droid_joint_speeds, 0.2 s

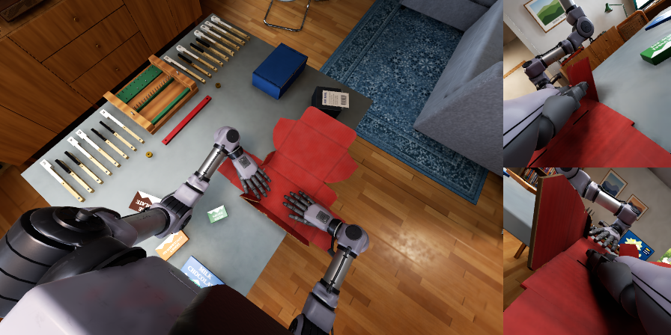R joints -3 4 97 62 -88 -84, 368 -109 713, 4 36 -93, 7 93 36, 29, tips 55 104 74, 30 143 97, 5 153 102, -20 144 97, -44 122 85. L joints 7 6 92 62 -110 -93, 363 146 736, -10 -30 -95, 30 90 -32, 30, tips 55 -104 75, 30 -144 96, 5 -154 102, -20 -145 97, -44 -122 85. Torso joints 598. Base. Camera 204 28 1523, 26 17 -95, 55 -84 0

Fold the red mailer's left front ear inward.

[0.00, 0.00, 0.00, 0.00, 0.00, 0.00, 0.85, 0.000, 0.000, 0.000, 0.000, 0.000, 0.000, 0.000, 0.000, 0.000, 0.000, 0.000, 0.000, 0.000, 0.000, 0.000, 0.08, 0.21, -0.04, 0.23, 0.12, 0.14, 0.69, 0.000, 0.000, 0.000, 0.000, 0.000, 0.000, 0.000, 0.000, 0.000, 0.000, 0.000, 0.000, 0.000, 0.000, 0.000, 0.000, 0.000, 0.000, 0.00]
